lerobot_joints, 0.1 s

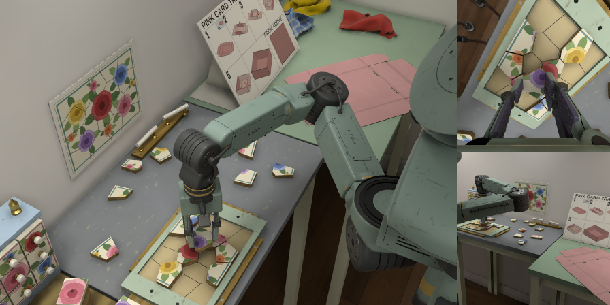R joints 55 100 -74 127 -72 97 -52, 583 65 65, 0 0 -100, 80 60 0, 39. Torso joints 568. Base. Camera 176 680 976, 36 -65 -67, -88 -48 -1
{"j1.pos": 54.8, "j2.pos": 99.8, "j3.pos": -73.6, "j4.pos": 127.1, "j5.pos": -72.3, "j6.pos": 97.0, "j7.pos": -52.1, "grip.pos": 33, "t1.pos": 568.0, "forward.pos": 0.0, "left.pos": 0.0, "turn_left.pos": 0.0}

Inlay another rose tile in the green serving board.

{"j1.pos": 48.7, "j2.pos": 98.0, "j3.pos": -73.1, "j4.pos": 127.8, "j5.pos": -72.9, "j6.pos": 98.1, "j7.pos": -68.3, "grip.pos": 28, "t1.pos": 568.0, "forward.pos": -0.1, "left.pos": 0.0, "turn_left.pos": 0.0}
